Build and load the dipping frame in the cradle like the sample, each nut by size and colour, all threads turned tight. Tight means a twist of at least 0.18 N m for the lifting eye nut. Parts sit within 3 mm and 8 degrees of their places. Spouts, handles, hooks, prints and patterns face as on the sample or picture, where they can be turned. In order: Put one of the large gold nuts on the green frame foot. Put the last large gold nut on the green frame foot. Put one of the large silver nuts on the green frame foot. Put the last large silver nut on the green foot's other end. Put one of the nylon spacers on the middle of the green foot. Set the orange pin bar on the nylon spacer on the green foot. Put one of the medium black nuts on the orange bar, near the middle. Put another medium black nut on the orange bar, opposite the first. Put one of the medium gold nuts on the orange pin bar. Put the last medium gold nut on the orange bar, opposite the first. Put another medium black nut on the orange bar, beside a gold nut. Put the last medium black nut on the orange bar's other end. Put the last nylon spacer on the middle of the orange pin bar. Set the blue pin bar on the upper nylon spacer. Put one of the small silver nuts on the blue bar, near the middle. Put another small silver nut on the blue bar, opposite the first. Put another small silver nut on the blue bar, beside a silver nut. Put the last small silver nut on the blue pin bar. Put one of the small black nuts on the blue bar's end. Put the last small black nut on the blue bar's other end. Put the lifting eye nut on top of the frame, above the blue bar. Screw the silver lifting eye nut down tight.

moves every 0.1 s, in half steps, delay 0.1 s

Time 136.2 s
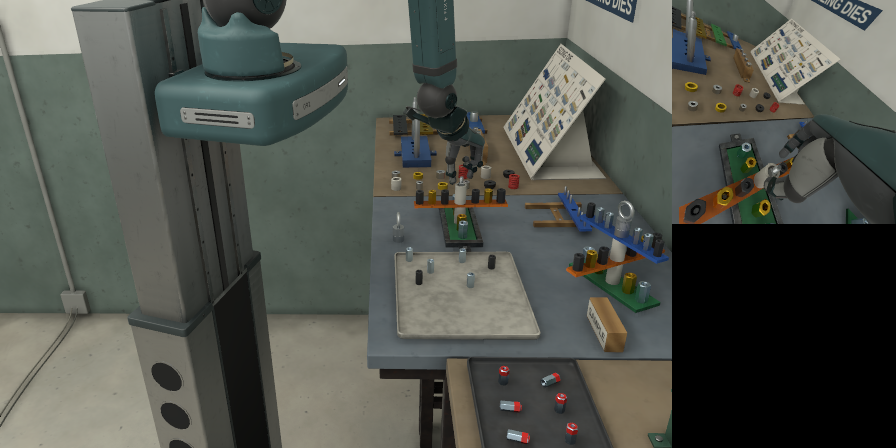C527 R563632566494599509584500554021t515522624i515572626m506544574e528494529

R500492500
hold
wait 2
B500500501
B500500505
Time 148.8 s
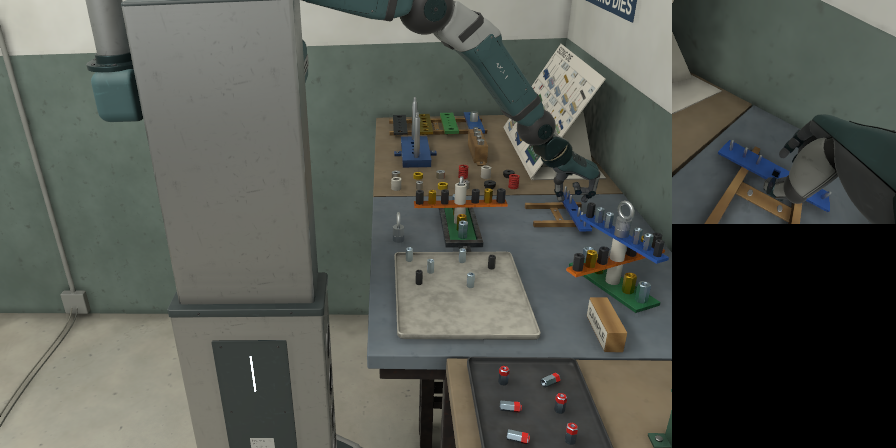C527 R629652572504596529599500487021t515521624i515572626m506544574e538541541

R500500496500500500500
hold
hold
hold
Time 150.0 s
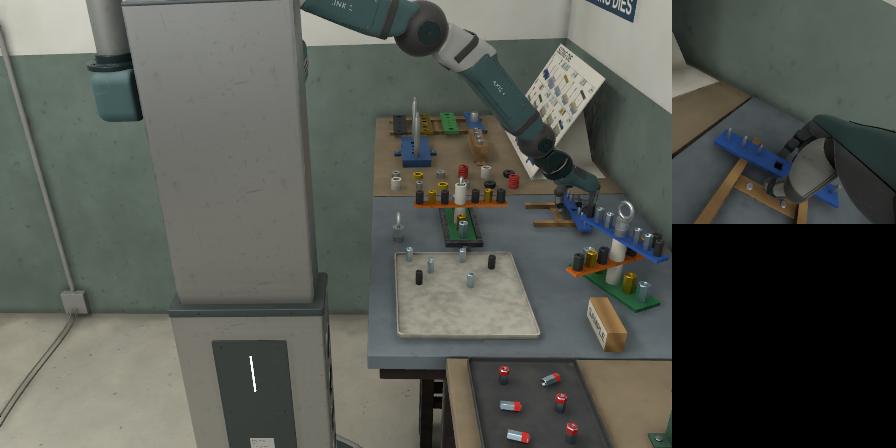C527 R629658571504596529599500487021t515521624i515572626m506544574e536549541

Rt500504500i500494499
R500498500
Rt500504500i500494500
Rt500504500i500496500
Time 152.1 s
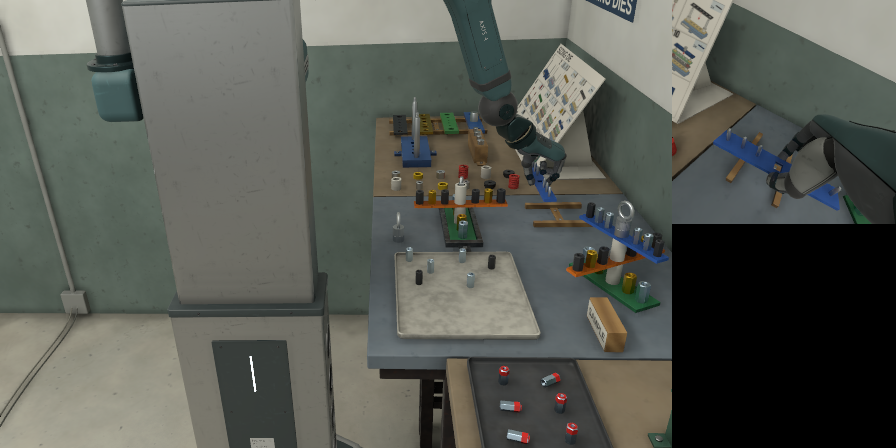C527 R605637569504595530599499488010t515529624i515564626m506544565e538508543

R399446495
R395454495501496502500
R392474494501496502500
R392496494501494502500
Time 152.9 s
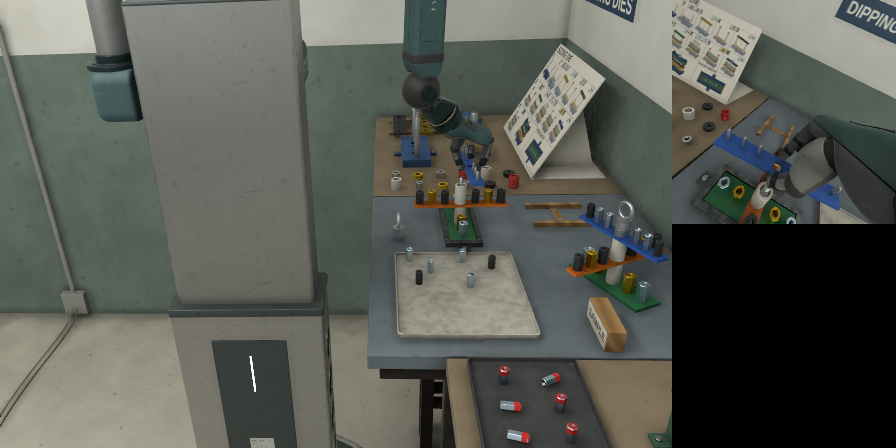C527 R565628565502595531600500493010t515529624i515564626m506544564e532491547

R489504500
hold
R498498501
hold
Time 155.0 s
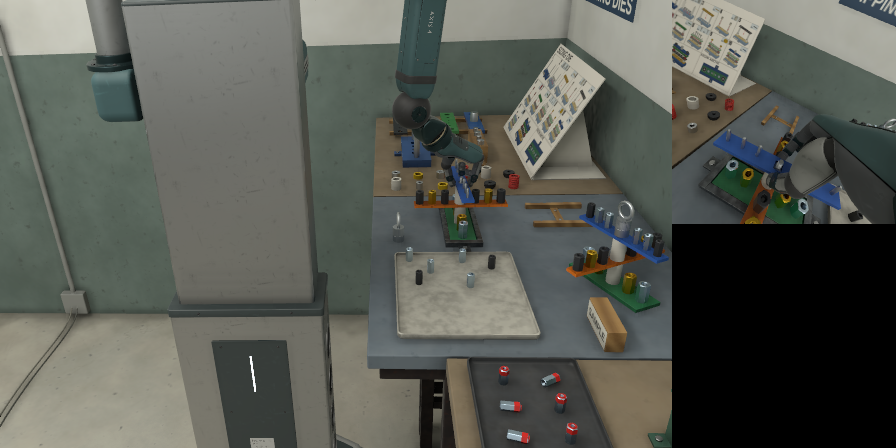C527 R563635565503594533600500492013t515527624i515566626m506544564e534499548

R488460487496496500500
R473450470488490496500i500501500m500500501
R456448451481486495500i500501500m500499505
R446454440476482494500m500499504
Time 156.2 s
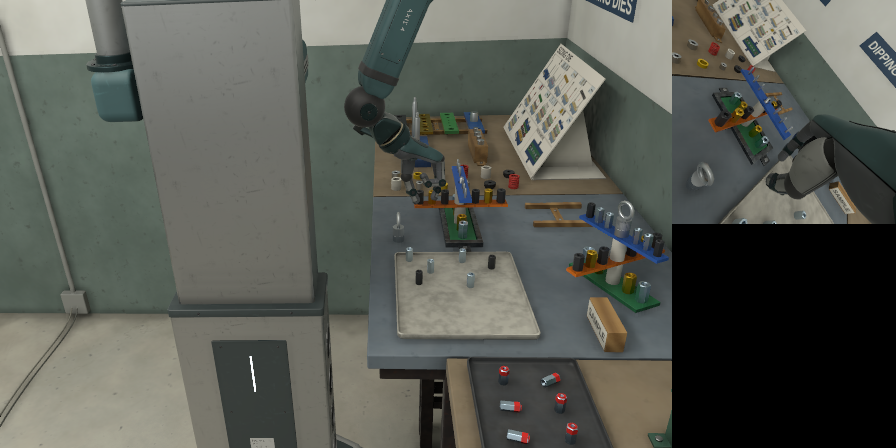C527 R537635536507599490595496530012t515527624i515566626m507544574e538501534

R462576459478484498500
R470564467482486499500
R480544478487490499500
R488526487491494499500
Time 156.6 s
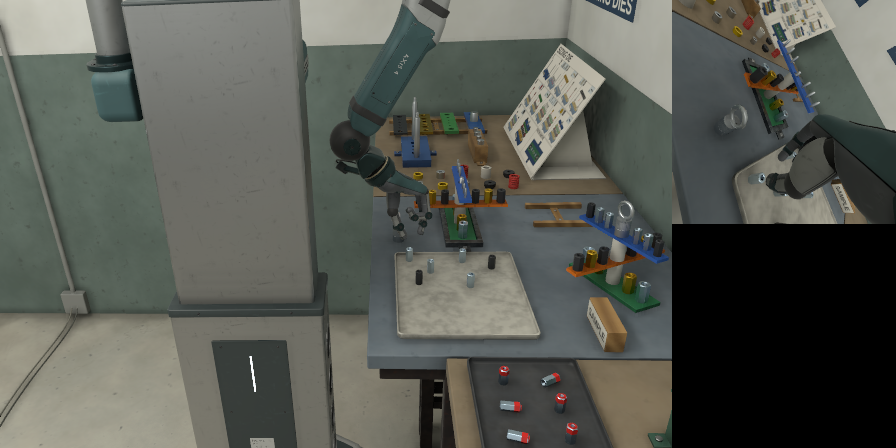C527 R531648528510597478592499540012t515527624i515566626m507544574e542518529

R495512493
R497506497
hold
hold
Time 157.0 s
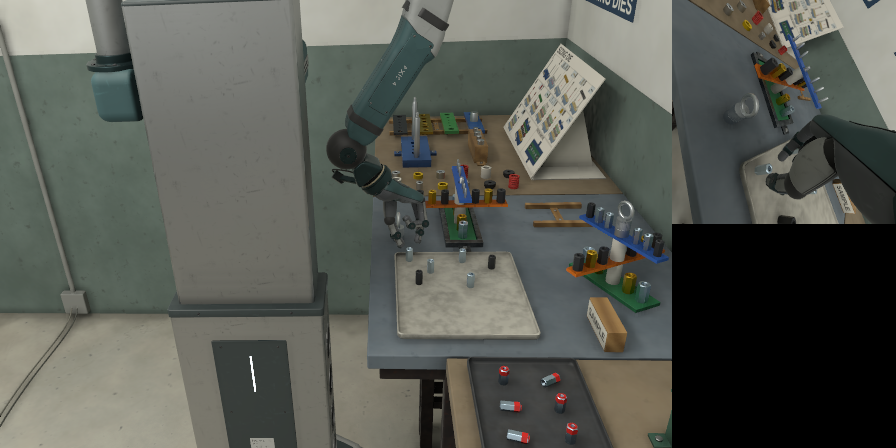C527 R530650528511597476591500541012t515527624i515566626m507544574e542521529

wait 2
R500514500
R500526500
R500528500
R500520500
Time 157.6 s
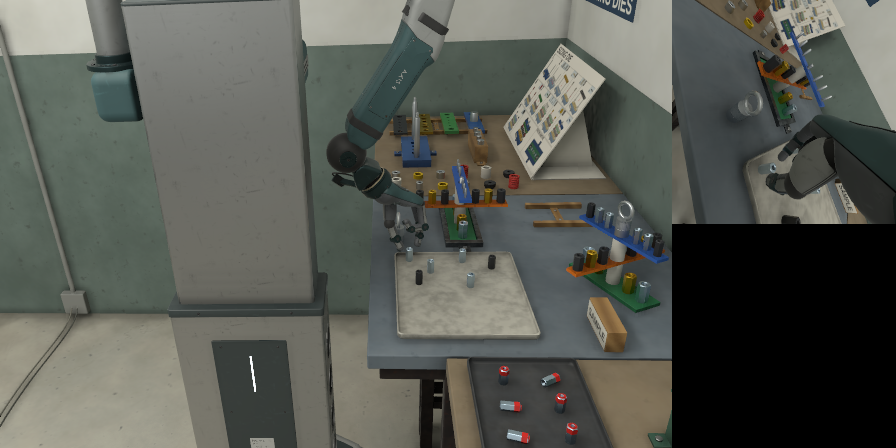C527 R530654527511597476591500540012t515527624i515566626m507544574e542525529

R500512500
hold
hold
hold
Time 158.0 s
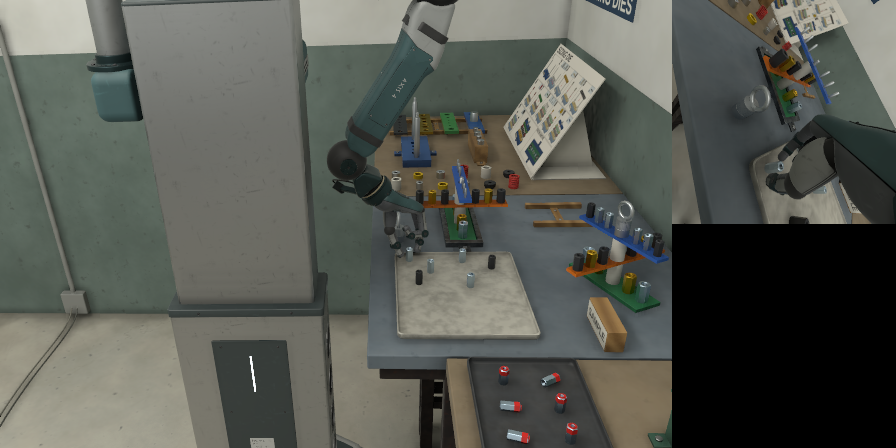C527 R530656527511597476591500540012t515527624i515566626m507544574e542526528

Rt500505500i501494500
hold
Ri501493500
Rt500504500i500494500
Rt500504500i500494500
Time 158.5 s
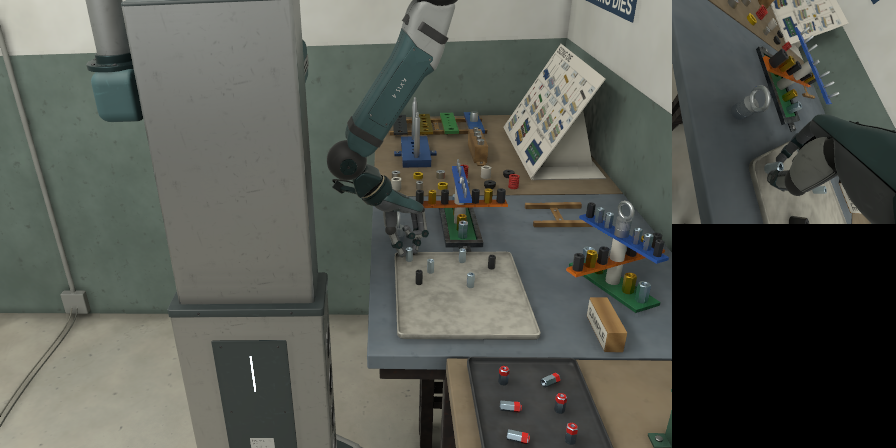C527 R530656527511597476591500540005t515532624i516560626m507544574e542526529

Rt500502500i500498499
Rt500503499i501495498
Rt501507498i502491497m500500498
Rt501510496i502488496m500500497
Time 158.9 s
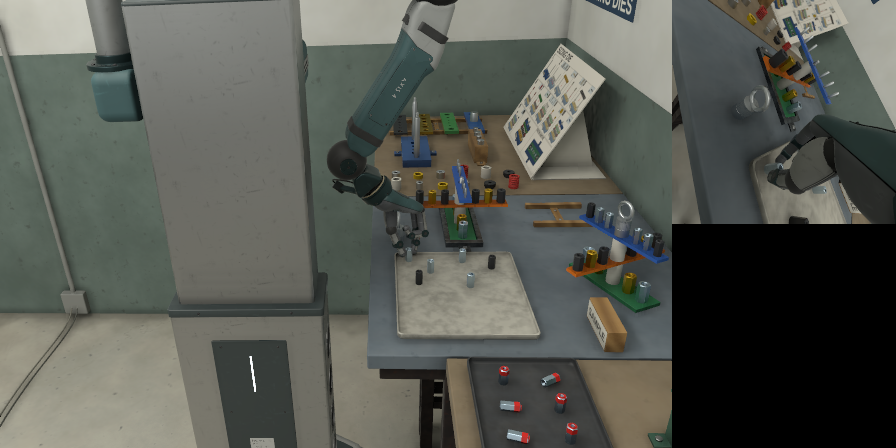C527 R530656527511597476591500540002t515533625i516557626m507544573e542526529

Rm500500497
R501490502t501511496m500500497
R503472503500498500500t501511497m500500497
R513450512500496500500m500500497
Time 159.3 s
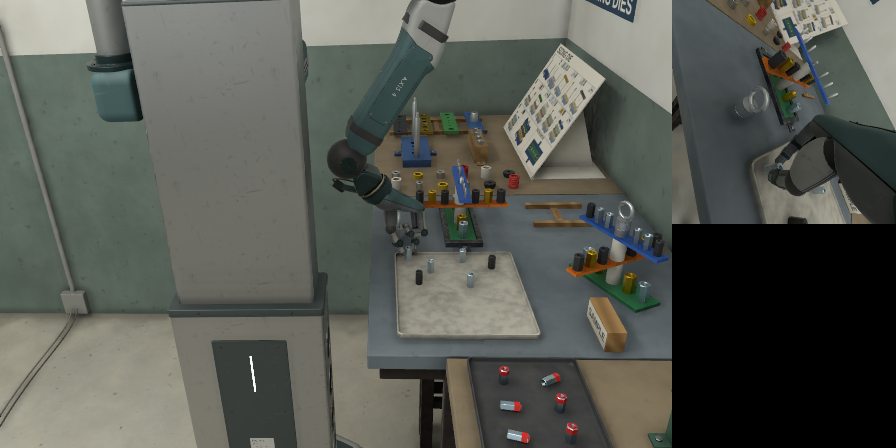C527 R530654528511597476591500541002t516533624i516556626m507544570e542526529

R528436526500492500500
R542426539500488500500m500500497
R550420549500486500500
R557418555500484500500
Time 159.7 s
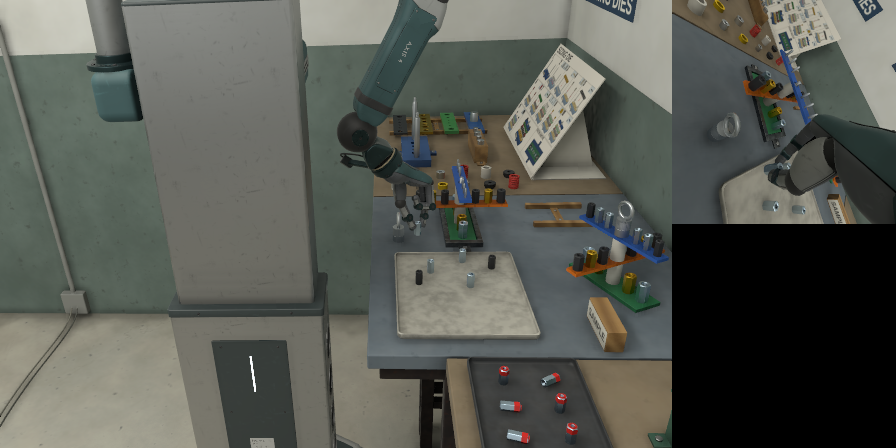C527 R537641533512597477589500546002t516533624i516556626m507544567e540510533

R561418560500484500500m500500497
R565428565500486500500
R572442572500486500500
R571462570500486500500
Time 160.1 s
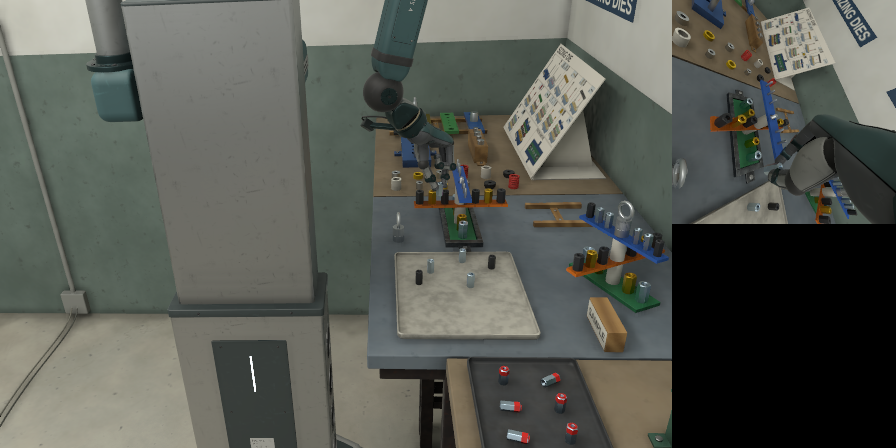C527 R549625546515597478583500556002t516533624i516556626m507544564e532488540

R561482560500490500500
R543496543500494500500
R526500528500496500500
R512500514
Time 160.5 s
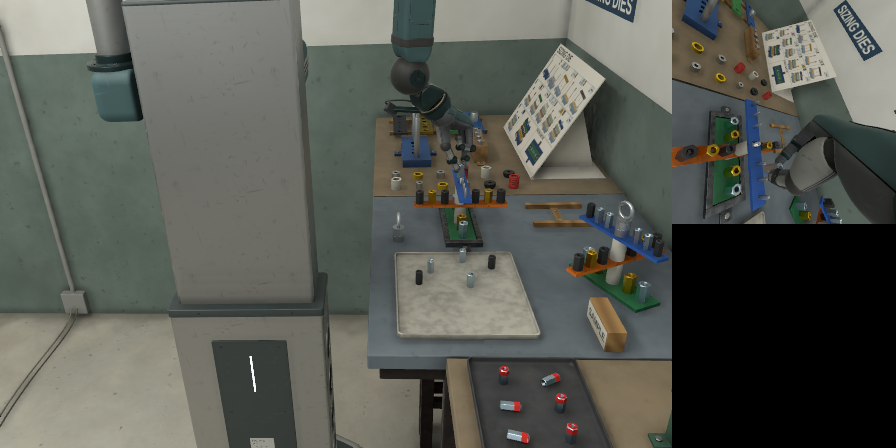C527 R561622557516597479579500561002t516533624i516556626m507544563e528482546

hold
hold
hold
R501500502500500500500
hold
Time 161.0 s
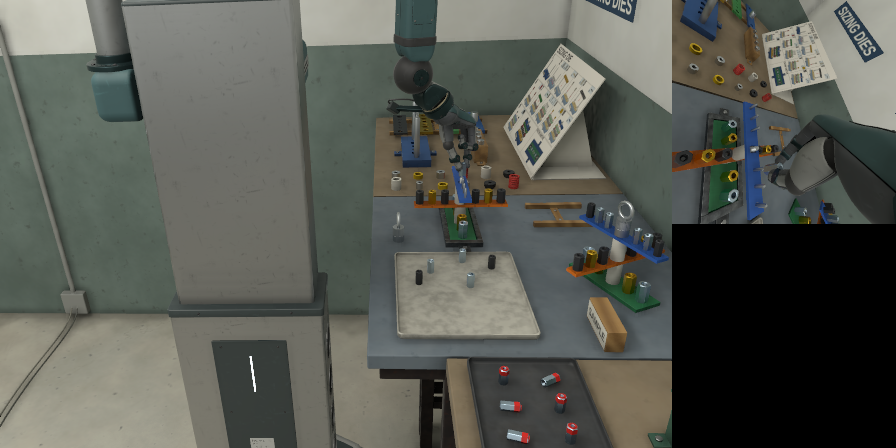C527 R562622558516597480579500562002t516533624i516556626m507544563e528482546

R500500500
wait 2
R501506502
R503512501
R503516501
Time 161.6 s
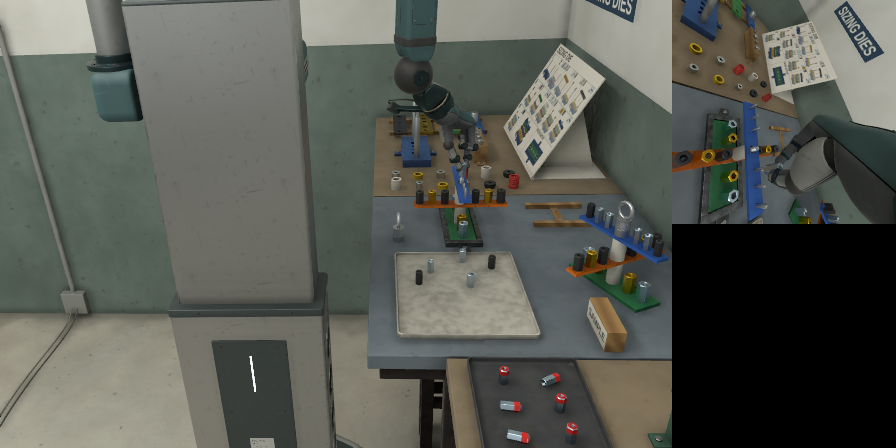C527 R562623558516597480579500562002t516533624i516556626m507544563e528483546

R500516500
R498522501
R500526500
R500524500
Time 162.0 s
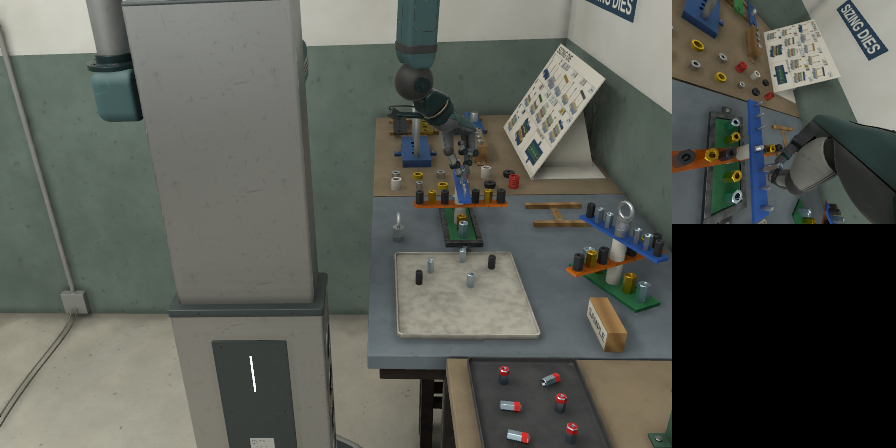C527 R562627558516597480579500562002t516533624i516556626m507544563e530488547

R500518500
hold
hold
hold
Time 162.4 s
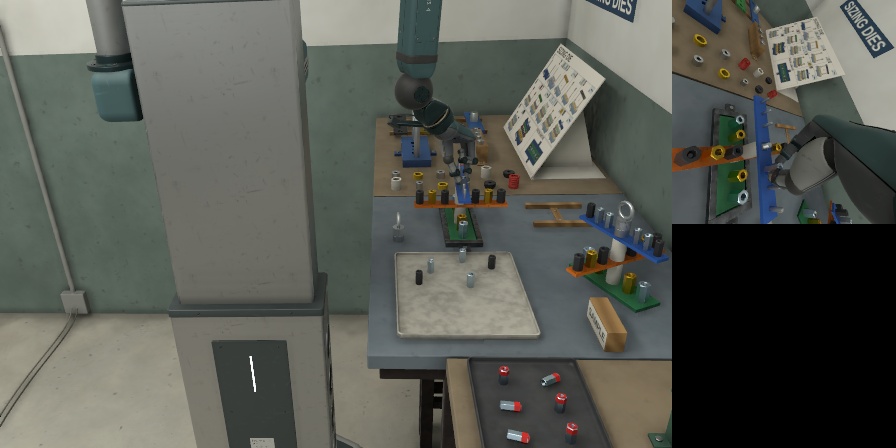C527 R562630558516597480579500562002t515533624i516556626m507544563e531490547

hold
Rt500505499i501494499
Rt501500500i500499500
Rt500498500i500502500
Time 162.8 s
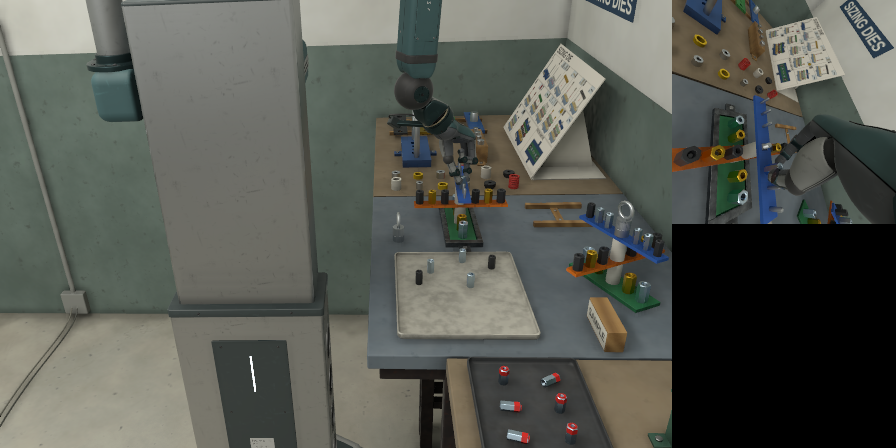C527 R562630558516597480579500562003t515533624i516557626m507544563e531490547

Rt500496500i499504499
Rt500494500i499509499m500500502
Rt500494500i499509500m500498504
Rt500499500i500506500m500499507
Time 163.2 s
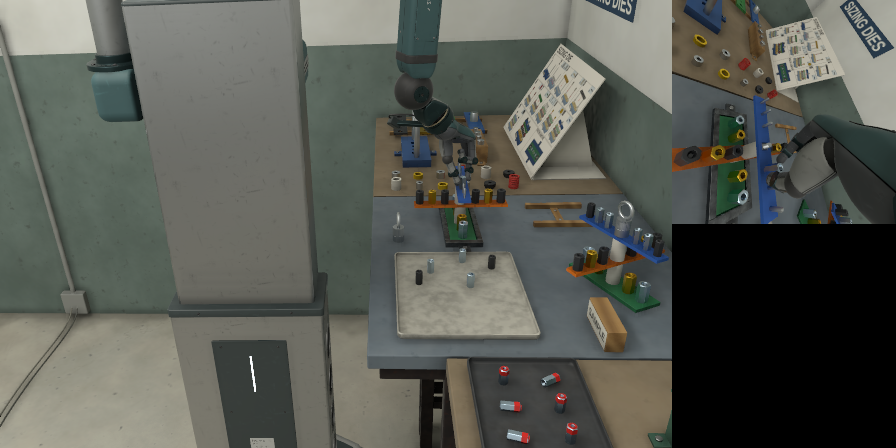C527 R562630558516597480579500562012t515527624i515564625m507543565e531490547

Ri500501500m500500504
R499490498m500500503
R500474494m500500502
R498470473500508500500m500499503
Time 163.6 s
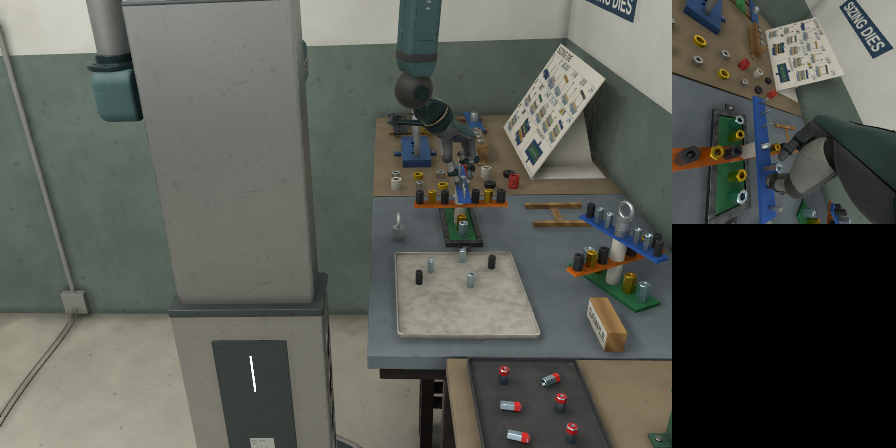C527 R562628557516597479579500562011t515528624i515566625m507543570e530488547

R494478438503516501500m500500502
R491492409503526501500m499500502
R492508395503530501500
R494526393503530501500m500501502
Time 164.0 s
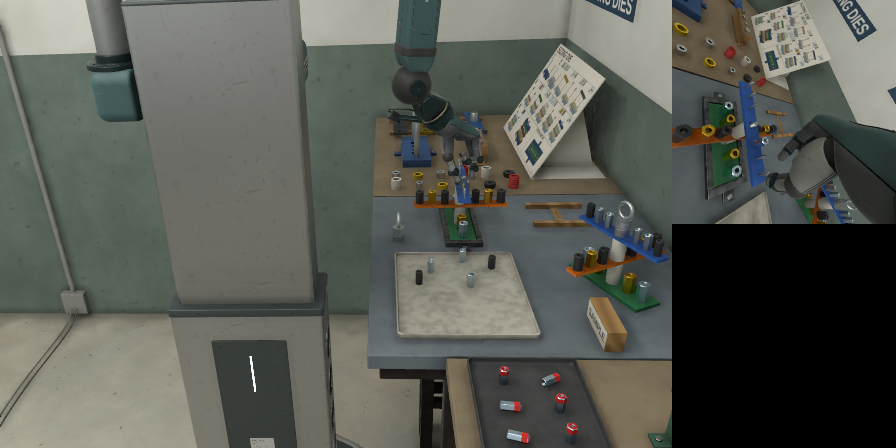C527 R561626542512597479587500548011t515528624i515566625m506542572e532485536

R492538393501532502500
R491548396503532501500
R491554398503532501500
R493558402501530502500
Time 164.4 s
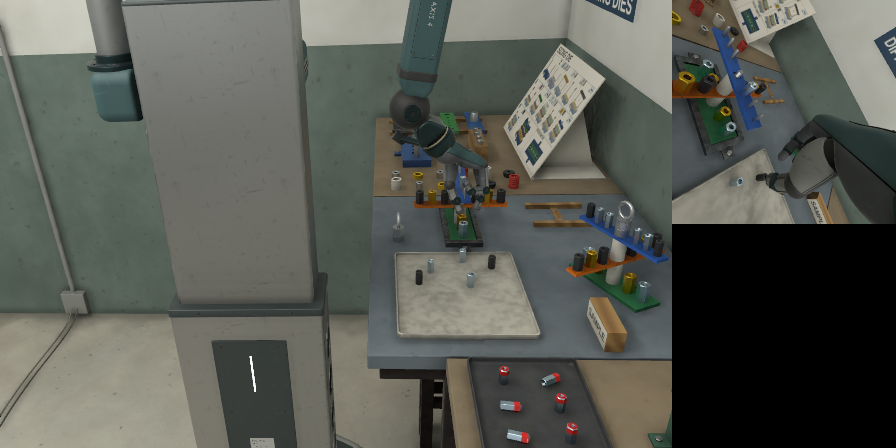C527 R559635521506598479596500528011t515528624i515566625m507543574e538495521

R492562406500528500500
R492562417500524500500
R493552434500520500500
R497536454500514500500
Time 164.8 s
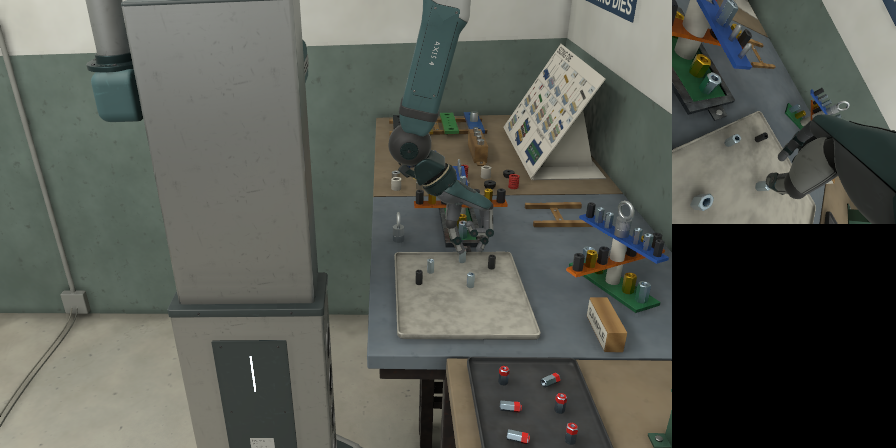C527 R557646506502598479599500512011t515528624i515566625m507543574e539505510

R497522471500508500500
R498510486
hold
R499500498
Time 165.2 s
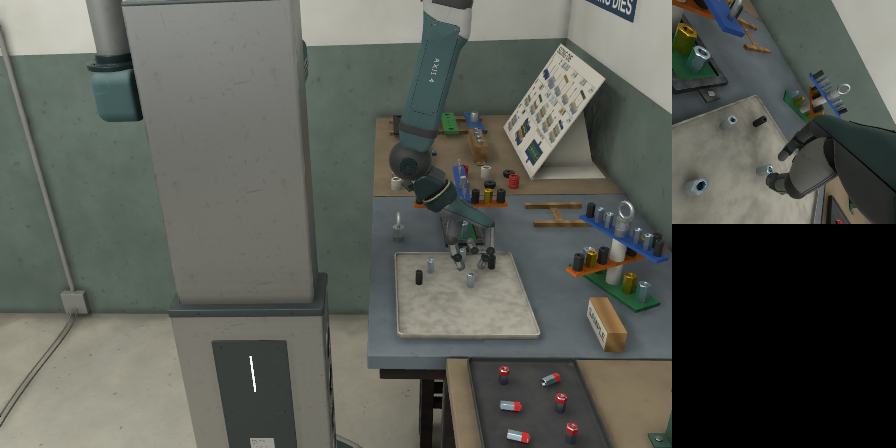C527 R557650501501598479600500507011t515528624i515566625m507543574e540510504

hold
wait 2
R502514499
R502528499
R500530500
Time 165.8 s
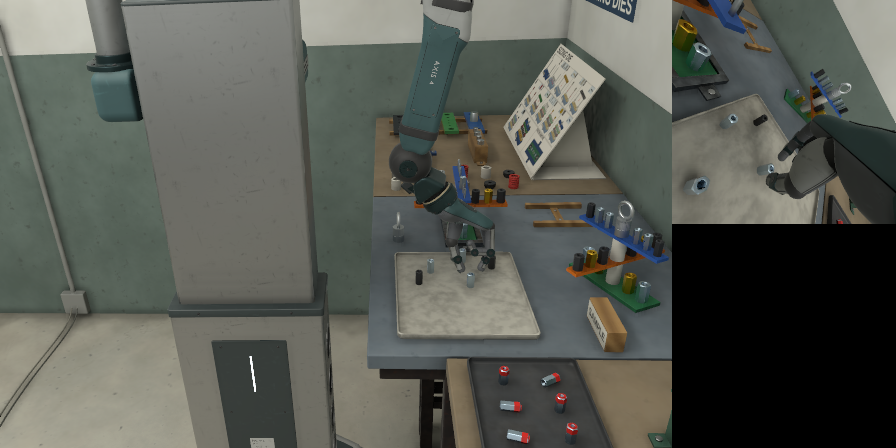C527 R557653501501598479600500507011t515528624i515566625m507543574e540513504

R500522500
hold
hold
R500500500
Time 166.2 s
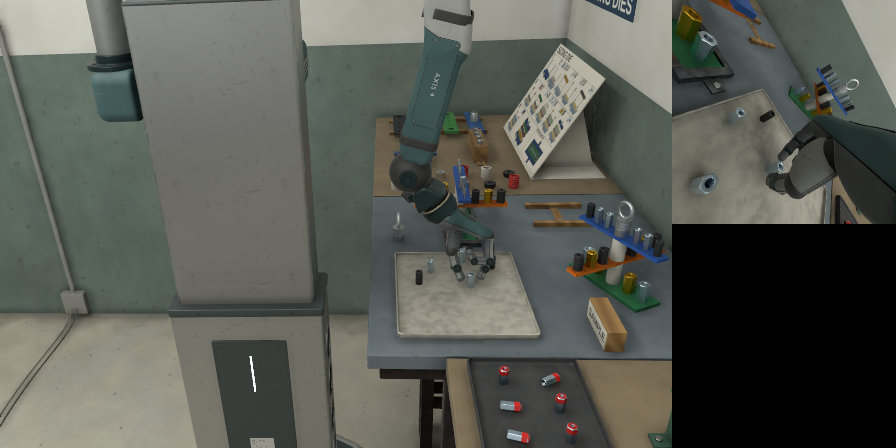C527 R557656501501598479600500507011t515528624i515566625m507543574e540516504

hold
Rt500504500i500496500
hold
Rt500504500i500496500
Rt499504500i500495500
Rt499504500
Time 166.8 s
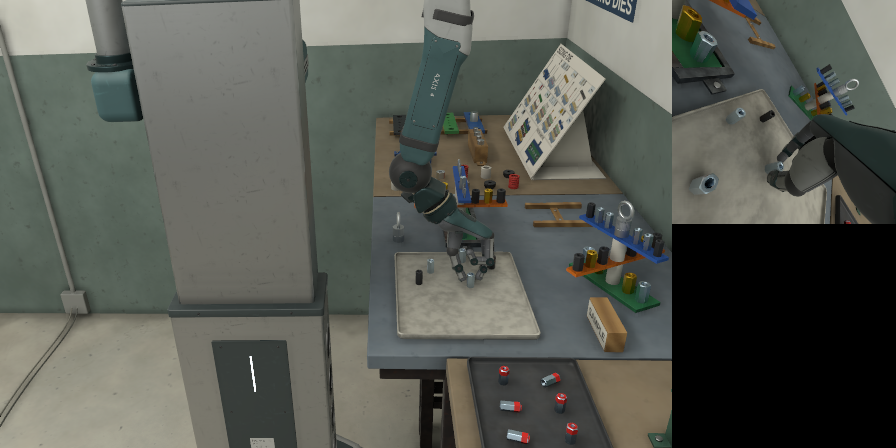C527 R557656501501598479600500507005t516532624i515562625m507543574e540516504

Rt500504500i501495500
Rt500501500i500499500
Rt501504498i501495498m500500499
Rt501508497i501491497m500500497
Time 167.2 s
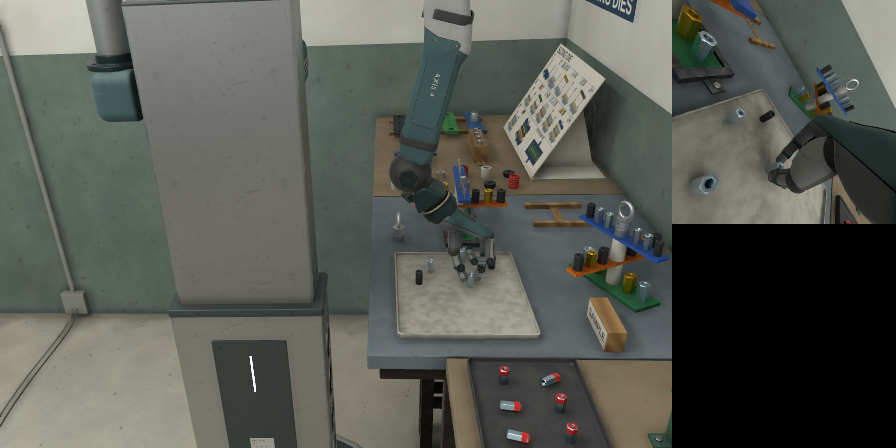C527 R557656501501598479600500507003t515534625i516559626m507543574e540516504

Rt501510497i501490497
R500496500m500500497
R501482504t501510497i502490497m500500497
R502466510500498500500m500500497
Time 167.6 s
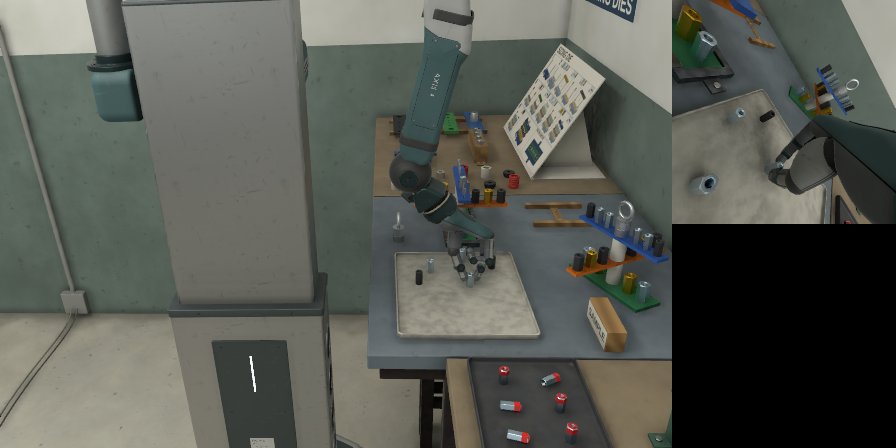C527 R557655501501598479600500507001t515535624i516558625m507543571e540515504

R508456531500492500500m500500497
R515452554500484500500
R522450575500478500500m500500497
R524450587500476500500
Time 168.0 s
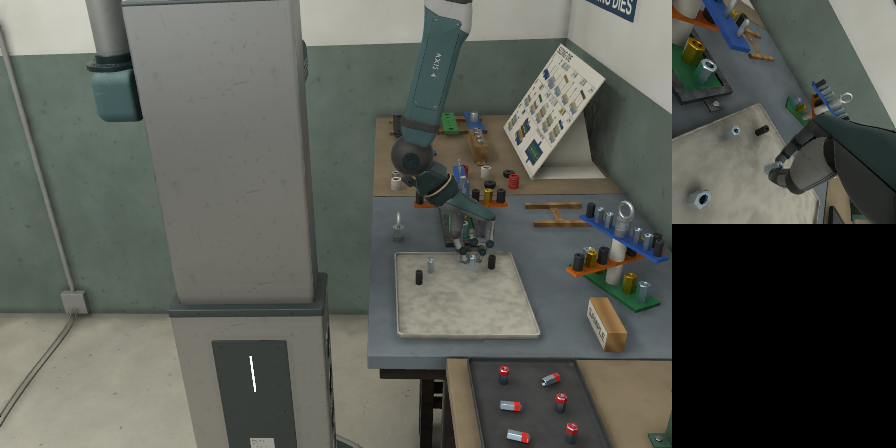C527 R559646509503598479599500515001t515535624i516558626m507544567e540505512

R526450593500476500500m500500497
R526450597500476500500
R529450598500476500500
R527450599500476500500m500501498
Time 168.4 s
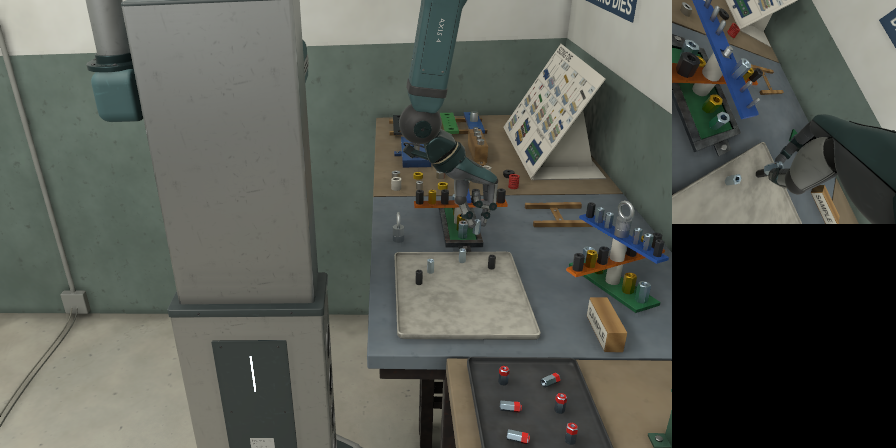C527 R565636527507598480595500532001t515535624i516558626m507544564e537494527

R527448599500476500500
R525450600500478500500
R522452603502478499500
R514458604502478499500
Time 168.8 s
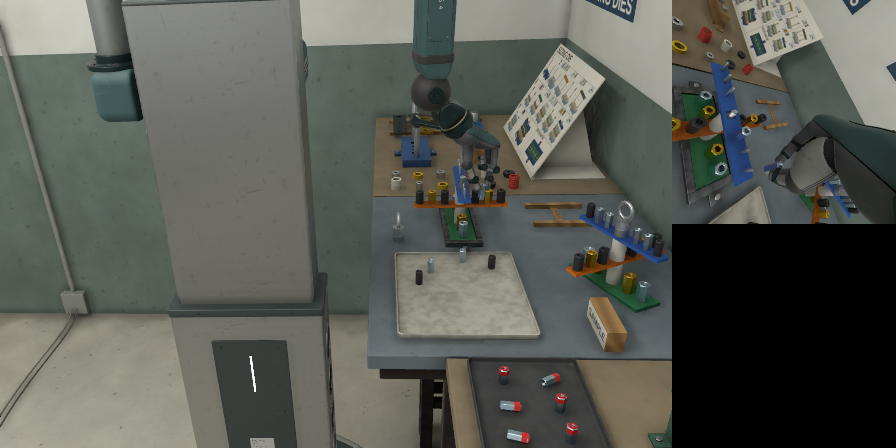C527 R570626547510598481588500547001t515535624i516558626m507545563e531485539

R493470606500476500500
R474486601500476500500
R463500584500480500500
R462508561500484500500
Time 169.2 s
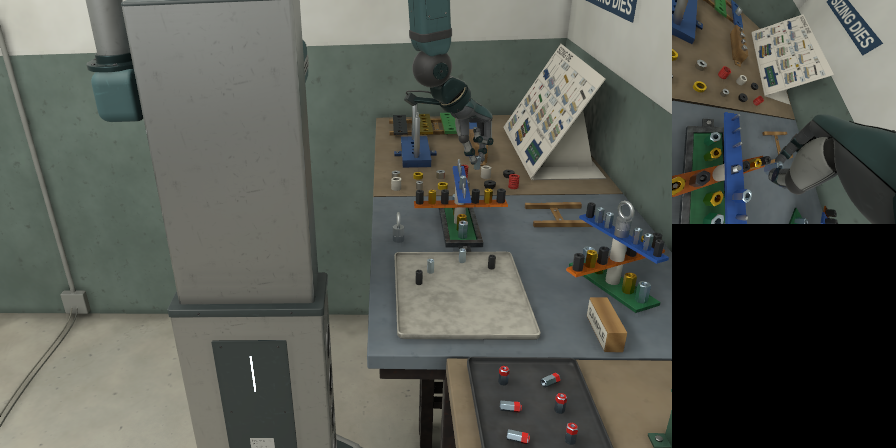C527 R569620567513598483579500561001t515535624i516558626m507545563e526482550

R470508538500490500500
R481506523500494500500
hold
hold
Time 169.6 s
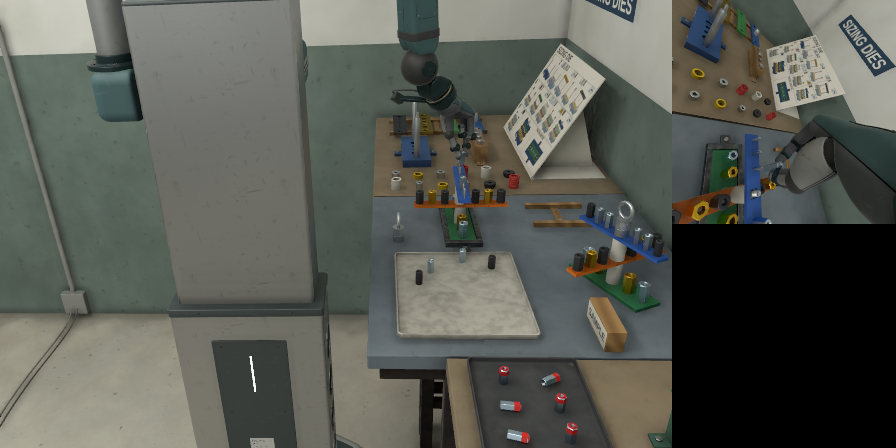C527 R564622574514598484575500567001t515535624i516558626m507545563e524483554

hold
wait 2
R501504502500500500500
R501510504
R501516502
